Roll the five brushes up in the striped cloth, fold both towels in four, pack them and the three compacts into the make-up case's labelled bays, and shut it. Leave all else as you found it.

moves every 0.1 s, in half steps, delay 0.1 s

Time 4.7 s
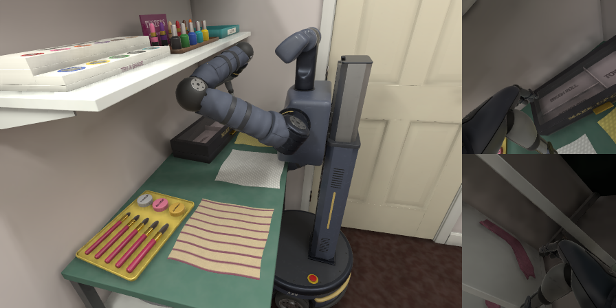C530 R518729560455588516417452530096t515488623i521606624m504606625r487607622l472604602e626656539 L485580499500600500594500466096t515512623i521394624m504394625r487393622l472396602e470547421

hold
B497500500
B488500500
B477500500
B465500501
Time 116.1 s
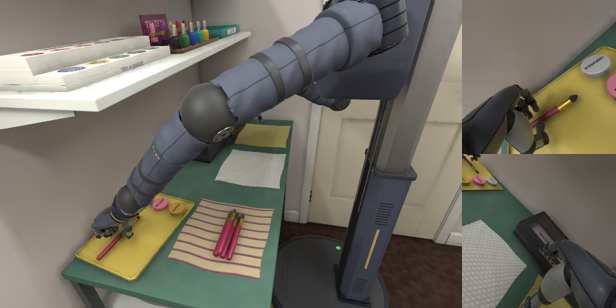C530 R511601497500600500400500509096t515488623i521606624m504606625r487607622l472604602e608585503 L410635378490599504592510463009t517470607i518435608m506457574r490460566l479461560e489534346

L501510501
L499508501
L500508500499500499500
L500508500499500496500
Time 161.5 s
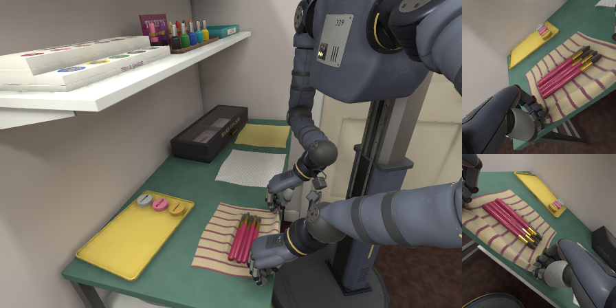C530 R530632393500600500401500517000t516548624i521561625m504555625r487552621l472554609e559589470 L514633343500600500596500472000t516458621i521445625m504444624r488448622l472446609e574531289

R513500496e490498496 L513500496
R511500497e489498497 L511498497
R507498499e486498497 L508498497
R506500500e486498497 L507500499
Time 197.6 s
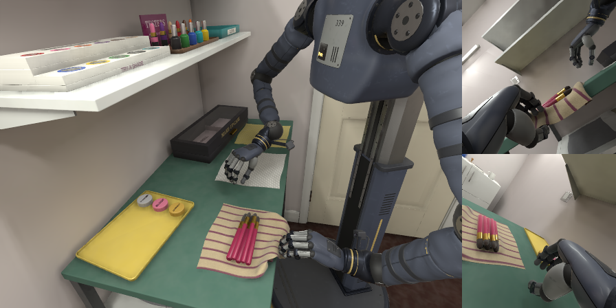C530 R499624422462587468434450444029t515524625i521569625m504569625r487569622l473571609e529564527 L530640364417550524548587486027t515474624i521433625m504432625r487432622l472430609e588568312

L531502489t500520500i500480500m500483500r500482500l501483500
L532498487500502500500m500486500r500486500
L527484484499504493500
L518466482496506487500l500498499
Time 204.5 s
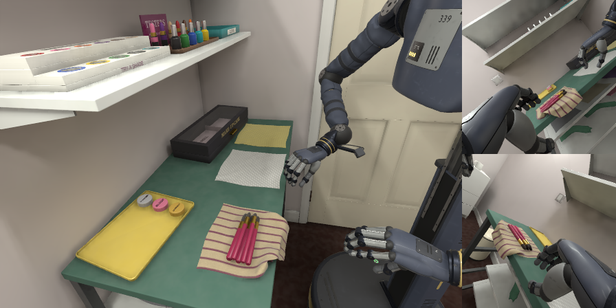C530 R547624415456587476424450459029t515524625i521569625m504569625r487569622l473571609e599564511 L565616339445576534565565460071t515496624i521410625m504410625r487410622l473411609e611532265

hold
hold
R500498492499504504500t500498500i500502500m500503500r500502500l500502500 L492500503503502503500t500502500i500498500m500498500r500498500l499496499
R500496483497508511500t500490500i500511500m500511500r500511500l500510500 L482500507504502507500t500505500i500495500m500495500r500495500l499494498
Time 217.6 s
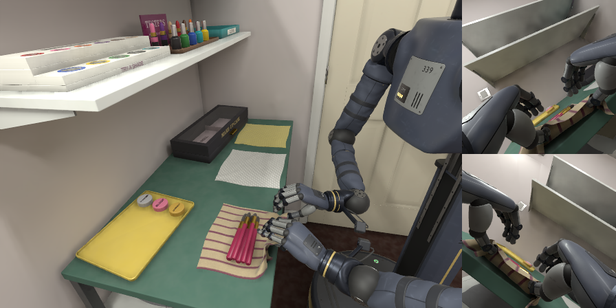C530 R529628386416554500446416501023t515525625i521565626m504561626r487563622l472568610e600610464 L520626363438557554543582463030t515478624i521433625m504433625r488431622l472410609e593570275

R504506504500504494500t499505500i500494500m500494500r500494500l500494500 L503506500494498494500t499497500i500505500m500505500r500506500
R504504504t499506500i500494500m500494500r500494500l500494500 L504506499496498496500t499497500i500506500m500505500r500506500
R504504501500502497500t500506500i500493500m500494500r500494499l500494500 L503506497t500497500i500506500m500505500r500506500
R504504501t500506500i500493500m500494500r500494499l501494500 L503504497497500497500t500496500i500506500m500505500r500506500
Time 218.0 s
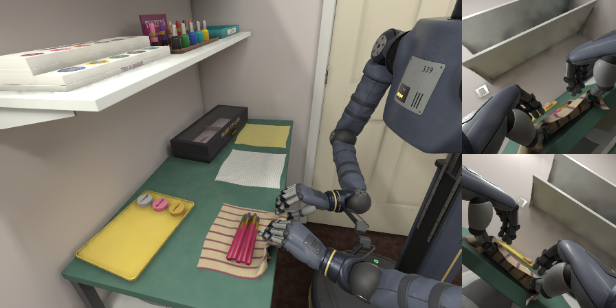C530 R529629387417556502444417502009t515531625i521557626m504554626r487556622l472561610e601611464 L521627362439561551547580461020t515474624i521439626m504439625r488439622l472410609e594570275

R504504501t500506499i500493499m500494499r500494500l501494500 L503504497t500496500i500506500m500505500r500506500
Rt500506499i500493498m500495499r500495500l500494499 L503504497t500496500i500506500m500505500r500506499
R501502501t500506500r500496500l500494499 L504506499t500496500i500506500m500505500r500506499
Ri500496499l500495500 Lt500496500i500506499m500505500r500506500
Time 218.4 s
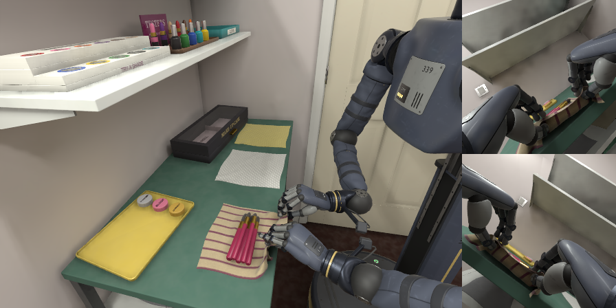C530 R530630387418557502443418502000t515537625i521550625m504548626r487548622l472552609e602611464 L521629362440562550547579460008t515469624i521447626m504446626r488447621l472410609e594570274

Rt500506500 Lt500496500i500507498m500505499
R500500500t500508499r500499500 Lt500496500m500506499r500505500
Rt500507498i499498499 L500500500t500496500m500505500
Rt501513496i499494498m501496498 Lt500496500
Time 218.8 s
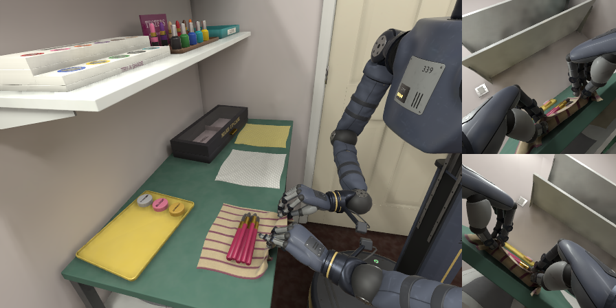C530 R530630387418557502443418502000t515538626i522550626m504548626r487547622l472549610e602611464 L522629362440562550547579460000t515466624i521452625m504452625r488452622l472410609e594570274

Rt502520492i498490496m501494497 Lt500495500
Rt502525490i499488495m501493496 Lt500494500
Lt500493499m500501499
Lt500493498i500501500m500502499
Lt501485495i499506498m500505497
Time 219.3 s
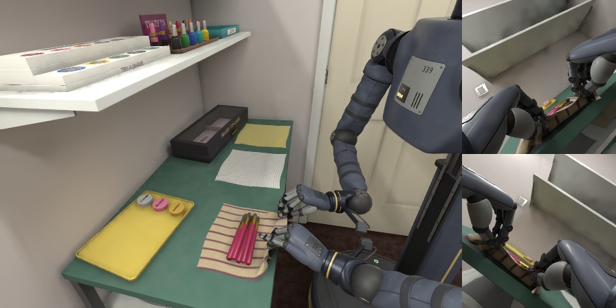C530 R530630387418557502443418502000t516540625i523550626m504548626r487547622l472549610e602611464 L522629362440562550547579460000t515465626i521451625m504452626r488453622l472410609e594570274

Ri496488495 Lt502479492i499510496m501507496
Lt502477491i499512495
hold
Lm500508496
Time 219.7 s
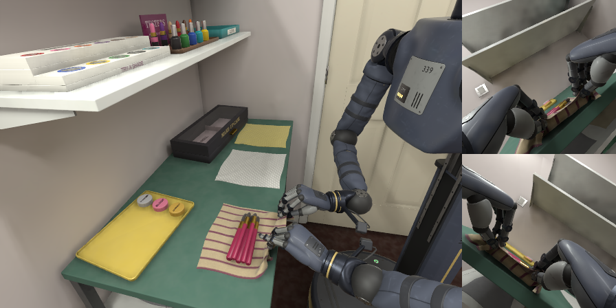C530 R530630387418557502443418502000t515541625i522550626m504548626r487547622l472549610e602611464 L522629362440562550547579460000t515462625i523452625m505451626r488453622l472410609e594570274

hold
hold
hold
R503500500 L504500499501498501500
R504498499 L507500496
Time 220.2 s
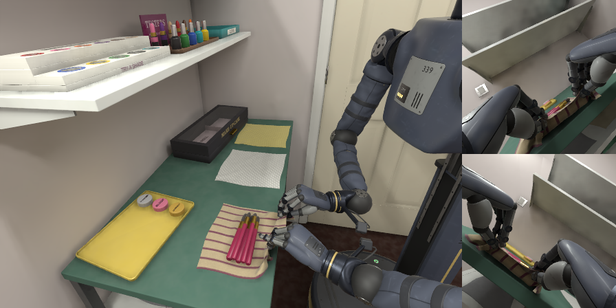C530 R530630387418557502443418502000t515541625i521550626m504548626r487547622l472549610e602611464 L522629362439562550547579461000t515462625i523452625m504451626r488453622l472410609e594570274

R508498497 L510498496503498503500
R510498496500500503500 L513498493503500503500
R511498497 L516498493504500504500
R510496496500500503500 L513498493504498504500
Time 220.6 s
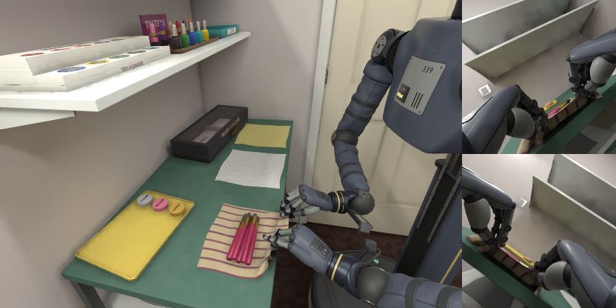C530 R532630386417556502444417502000t515541625i521550626m504548626r487547622l472549610e603611463 L524628360437559551546581463000t515462625i523452625m504452626r488453622l472410609e596569274

R510496496 L513498493
R510498496500500503500 L513498493501498504500
R511498497 L516498493503498506500
R511498497500500503500 L516498493504498504500
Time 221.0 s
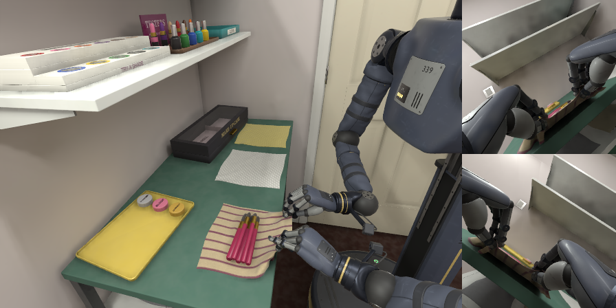C530 R534629385416554502446416502000t515541625i521550626m504548626r487547622l472549610e603612463 L527628359435556551544583465000t515462625i523452625m504452626r488453622l472410609e597569273

R511498497 L513498493503498503500
R508498497 L508498494503500503500
R506498500 L507500496
R504498501500500503500 L507500496501500501500
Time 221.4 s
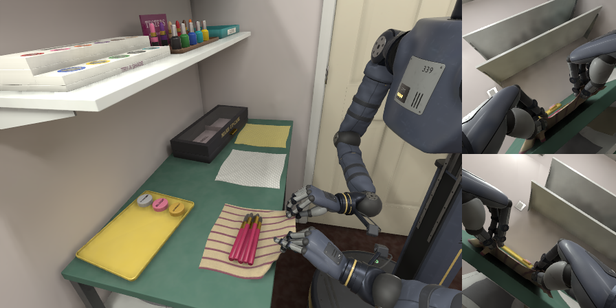C530 R536629384416554502446416502000t515541625i521550626m504548626r487547622l472549610e604612462 L529628358434553552542585467000t515462625i523451625m504452626r488453622l472410609e598569273

R503500500
hold
hold
hold
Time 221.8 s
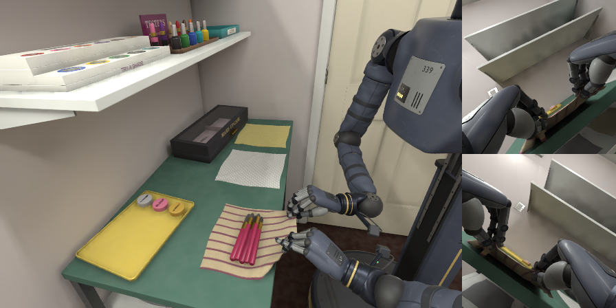C530 R536629384415553502447415502000t515541625i521550626m504548626r487547622l472549610e605612462 L530628358433553552542585468000t515462625i523451625m504452626r488453622l472410609e599570273

R501500501 L504500496499498501500
R504500499500500503500 L508500494500494503500
R507502496 L513502493503492503500
R507504496501500504500e494498492 L516504493504492504500
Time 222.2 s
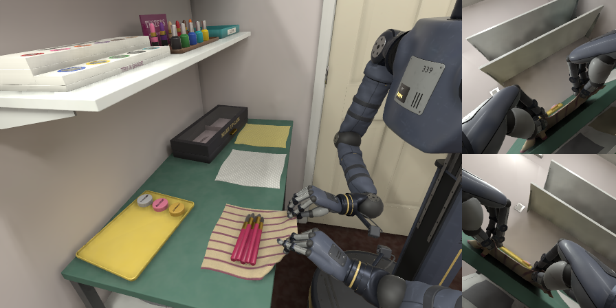C530 R537629384414552502448414502000t515541625i521550626m504548626r487547622l472549610e605612462 L531628357431552551542585469000t515462625i523451625m504452626r488453622l472410609e599570273

R506506497500500506500 L516508493503494506500
R504506499500502506500 L511510494503494506500
R507510499 L510516496503494506500
R507512499500500503500 L508518497503494506500
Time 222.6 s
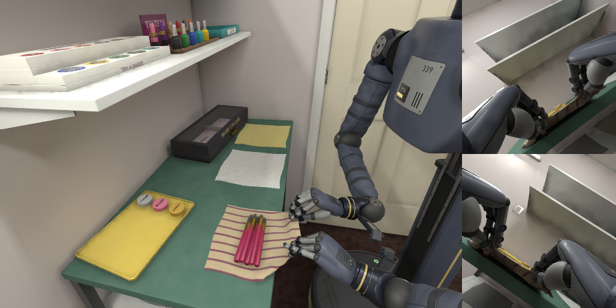C530 R538630383413549502451413502000t515541625i521550626m504548626r487547622l472549610e604612460 L533630356427548549540588474000t515462625i523451625m504452626r488453621l472410609e601572274

R506514500500500503500 L507520499503496506500
R506514500500500503500 L504520499503496506500
R506512500501500504500 L503520497504496507500
R504512501501500504500 L501520499504496507500
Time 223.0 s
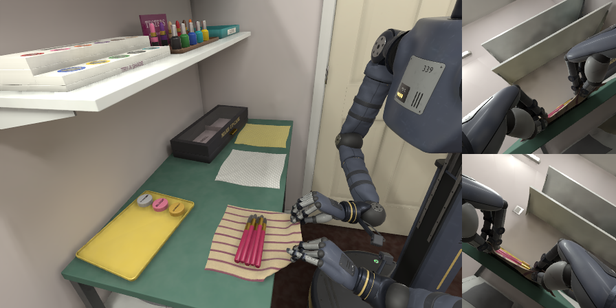C530 R539633382412547502453412502000t515541625i521550626m504548626r487547622l472549610e605612459 L534634355424544547537590477000t515462625i523451625m504452626r488453622l472410609e601577277

R503512500500500503500 L503518500504496507500
R501510501499500504500 L503516500503496506500
R501506501 L501512499501496504500
R500504500500500503500 L499508499503498503500
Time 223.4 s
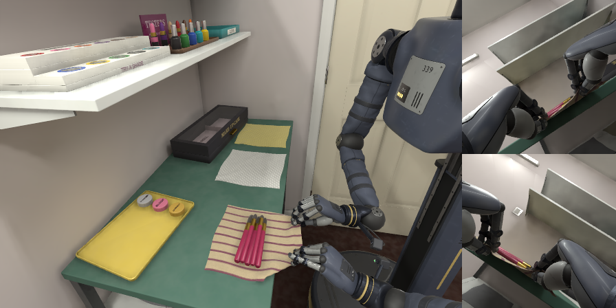C530 R540635382410544502456410502000t515541625i521550626m504548625r487547622l472549610e605612458 L535637355420539546533592481000t515462625i523451625m504452626r488453622l472410609e601582281

L500504500501498501500
hold
hold
hold
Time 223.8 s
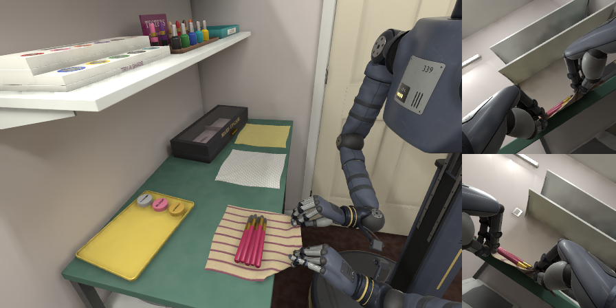C530 R540635382410544502456410502000t515541625i521550626m504548625r487547622l472549610e605612457 L535638355420538546533593482000t515462625i523451625m504452626r488453622l472410609e601583281

Lt502482493i497508497m501504497r499497501l500501500
L499500501t501497497i499496500m500491499r499490501l500506501
L497500503t500514500i499481501m500479500r498476501l500508501
L493498504t500520500i499475500m500477500r500477500l500508500
L489496509t500521501i499476499m500483500r500484500
L486496511t500511500i499487498m500490499r501495499
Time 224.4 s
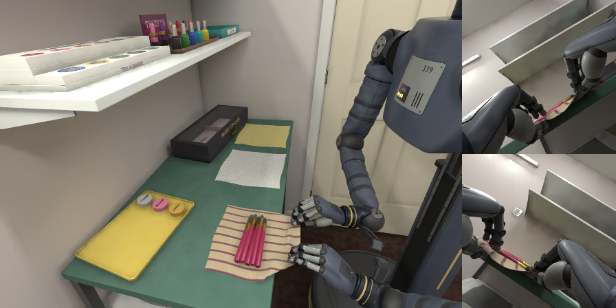C530 R539635382410544502456410502000t515541625i521550626m504548625r487547622l472549610e605612457 L534638356419538546533593482020t515471624i522437627m504434626r486434623l472418610e601583282

L485496513r501495499l501502500
L482496513m500498500
L482494513
L482494513
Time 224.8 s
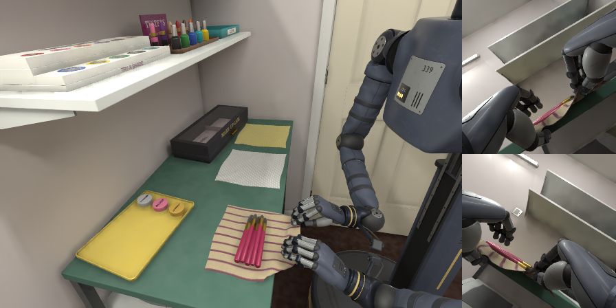C530 R539635382410544502456410502000t515541625i521550626m504548625r487547622l472549610e605612457 L530637358419538546533593482043t515482624i521424625m504425625r487426621l472421610e600584283

L483494511i500500501
L482494510
L483492509
L486490509
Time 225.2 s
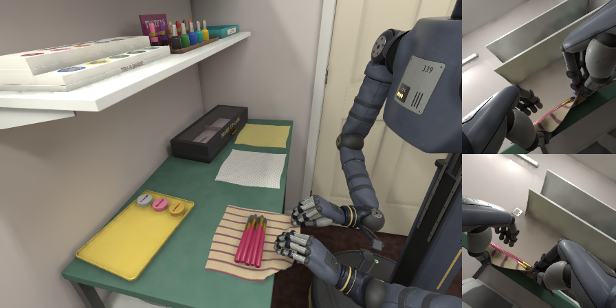C530 R540635382410544502456410502000t515541625i521550626m504548625r487547622l472549610e605612457 L527636361419538546533593482043t515482624i521424626m504425626r488424621l473422610e598585284

L489488506
L490486504
L493484501
L497484500
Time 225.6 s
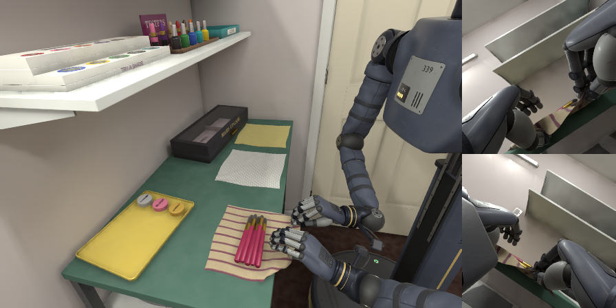C530 R540635382410544502456410502000t515541625i521550626m504548625r487547622l472549610e605612457 L524633362419538546533593482043t515482624i521424626m504425626r488424621l473422610e597584284

L499486501
L497488503
L494492503
L492496503
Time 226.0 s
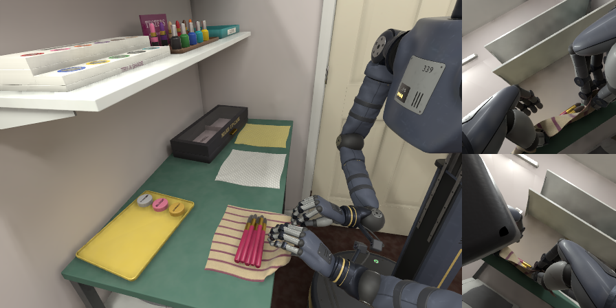C530 R540635382410544502456410502000t515541625i521550626m504548625r487547622l472549610e605612457 L523630362419538546533593482043t515482624i521424626m504425626r488424621l473422610e597583283

L492498503
L492498503
hold
L499500501
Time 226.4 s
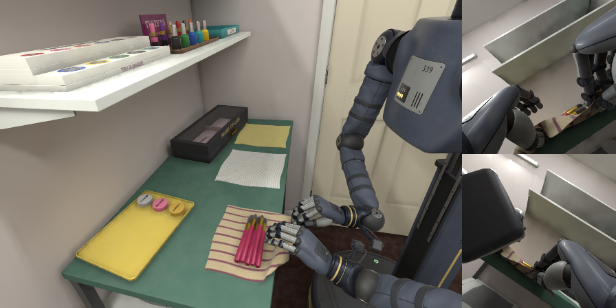C530 R540635382410544502456410502000t515541625i521550626m504548625r487547622l472549610e605612457 L521630363420538546533593482043t515482624i521424626m504425626r488424621l473422610e596583283

hold
hold
L500500497
L497500494
L497500492
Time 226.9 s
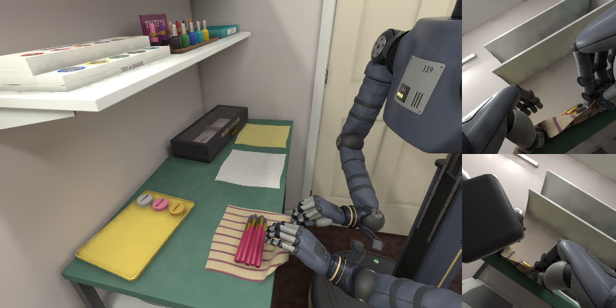C530 R540635382410544502456410502000t515541625i521550626m504548625r487547622l472549610e605612457 L521630363420538546533593482043t515482624i521424626m504425626r488424621l473422610e596583283

L496498490
L496498490
L496498490
L497500489
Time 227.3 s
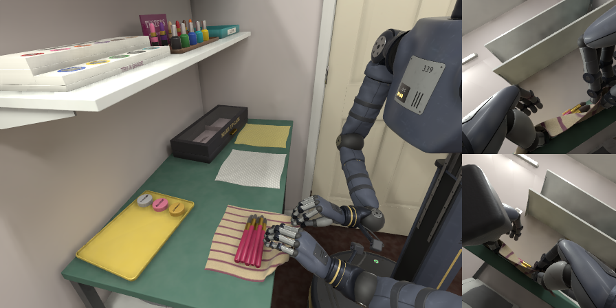C530 R540635382410544502456410502000t515541625i521550626m504548625r487547622l472549610e605612457 L520629360420538546533593482043t515482624i521424626m504425626r488424621l473422610e596582282

L496500487
L496500487
L497500489
L497500489
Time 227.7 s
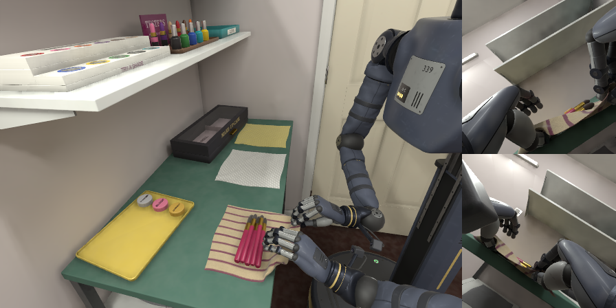C530 R540635382410544502456410502000t515541625i521550626m504548625r487547622l472549610e605612457 L519629358420538546533593482043t515482624i521424626m504425626r488424621l473422610e596581281

L497500489
L497498489
L496498490
L497500492
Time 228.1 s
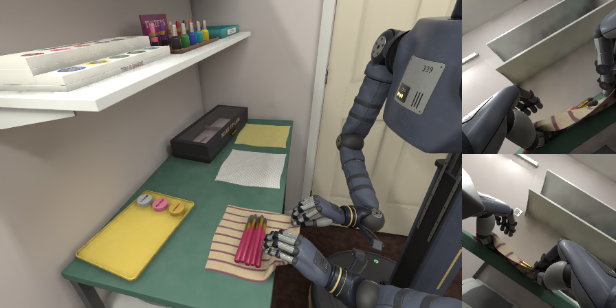C530 R540635382410544502456410502000t515541625i521550626m504548625r487547622l472549610e605612457 L519629356420538546533593482043t515482624i521424626m504425626r488424621l473422610e596580281

L497500492
L499500493
hold
L500500497
